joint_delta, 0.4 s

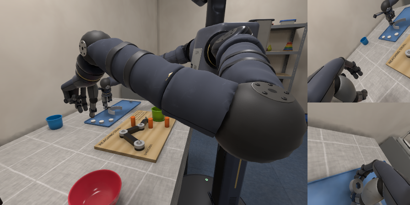R joints 69 35 -86 59 41 -81 104, 661 -385 798, 0 0 -100, 34 -94 0, 31, tips 15 22 124, 24 67 125, 6 69 125, -10 40 58, -21 40 53. L joints 52 66 -42 115 80 -63 2, 521 241 1014, 10 -9 -99, -76 64 -14, 35, tips 15 -21 125, 24 -72 126, 6 -72 126, -10 -40 66, -21 -39 60. Torso joints 682. Base. Camera 320 685 1185, -2 -95 -32, -100 2 -2

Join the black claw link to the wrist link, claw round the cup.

R506633475838485422556485t502520495i498492498m500491497r499501498l500501499 Lt500501500i500500500m500500500r500499500l500500500 B500500500
